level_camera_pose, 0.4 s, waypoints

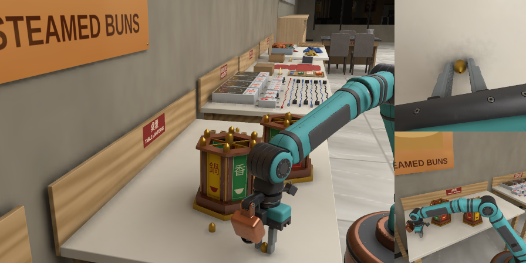R 168 564 856, 0 100 0, 75 0 -66, 26. Camera 580, 0 29 96, 100 0 0
R542641464500600500575500434026

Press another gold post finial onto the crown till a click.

R542636464500600500575500434000
